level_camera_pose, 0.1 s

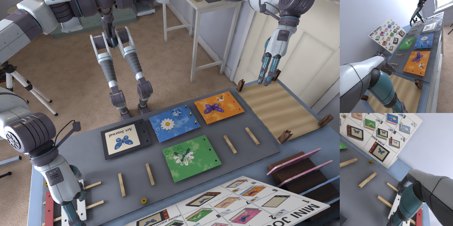R -299 616 150, -1 100 1, 43 1 -90, 91, tips 16 -9 153, 30 52 80, 6 152 150. L 376 508 603, 0 100 0, 34 0 94, 119, tips 22 14 152, 30 -130 154, 6 -130 154. Base. Camera 1449, -2 80 60, 100 3 0
R425654287499600501543501410091t500500500i500500500m500500500 L594627401500600500534500594119t500500500i500500500m500500500 B500500500

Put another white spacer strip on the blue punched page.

R425656287499600501543501410091m499500500
